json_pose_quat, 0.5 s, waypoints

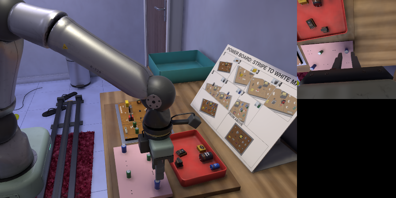R 491 -256 95, 1 0 -100, 0 -100 0, 27. Base. Camera 381 -693 561, 17 85 -49, 98 -21 -1
{"arm": {"position": [0.491, -0.256, 0.095], "rotation": [0.001, 1.000, 0.000, 0.003], "gripper": 0.027}, "base": [0.000, 0.000, 0.000]}

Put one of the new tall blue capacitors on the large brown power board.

{"arm": {"position": [0.492, -0.256, 0.048], "rotation": [0.001, 1.000, 0.005, 0.000]}}
